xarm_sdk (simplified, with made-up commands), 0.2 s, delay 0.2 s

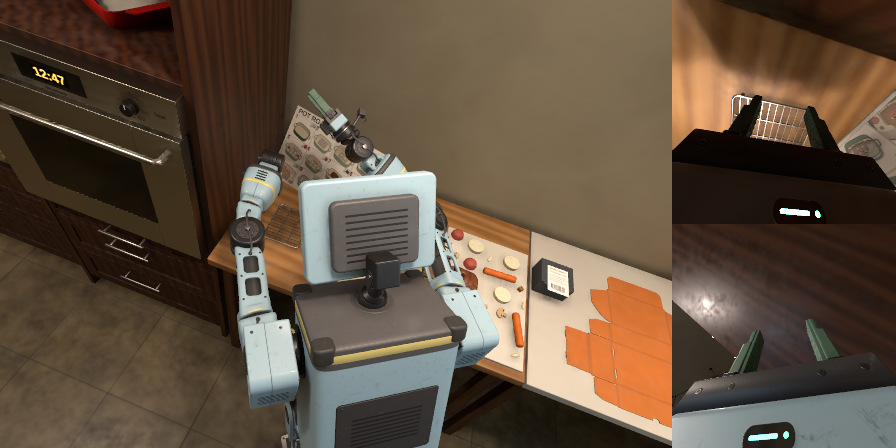R 719 34 1383, 62 62 49, 71 -17 -68, 60. L 696 162 949, 4 6 -100, 86 -51 1, 60. Base. Camera -282 313 2081, 58 -26 -77, -23 -96 15
right.set_servo_cartesian([719.3, 33.9, 1382.5, -54.1, -33.3, -66.5])
right.set_gripper_position(467)
left.set_servo_cartesian([696.4, 161.9, 949.1, 179.6, -4.0, 59.3])
left.set_gripper_position(463)
base.move(0.0, 0.0, 0.0)

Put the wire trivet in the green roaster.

right.set_servo_cartesian([787.3, 6.7, 1295.1, -83.0, 1.1, -71.5])
left.set_servo_cartesian([701.0, 160.9, 945.9, 179.3, -4.4, 58.0])
